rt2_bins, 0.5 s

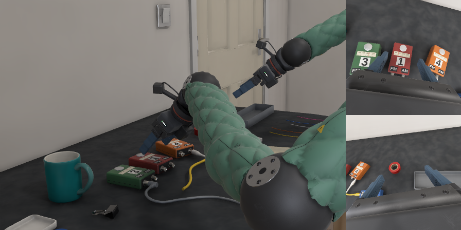R 789 -417 137, 81 9 -58, 12 -99 0, 110. L 886 -2 68, 68 -13 -73, -19 -98 0, 80. Camera 355 979 416, 43 -87 -24, -90 -43 -4

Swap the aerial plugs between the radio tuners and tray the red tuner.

0 127 124 129 129 127 130 0 127 130 128 127 126 129 69
